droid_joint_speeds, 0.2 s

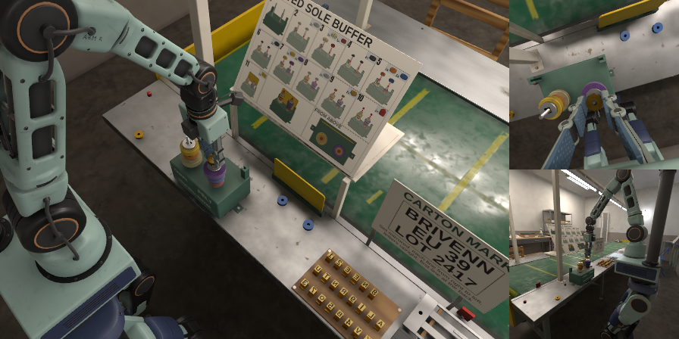R joints 7 14 10 130 -4 32 6, 402 10 210, 7 0 -100, -2 -100 -1, 28. Torso joints 399. Base. Camera 36 -508 1060, 40 41 -82, 72 -70 0

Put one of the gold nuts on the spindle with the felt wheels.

[-0.01, 0.07, -0.01, 0.02, -0.03, -0.09, 0.02, 0.88, 0.000, 0.000, 0.000, 0.00]
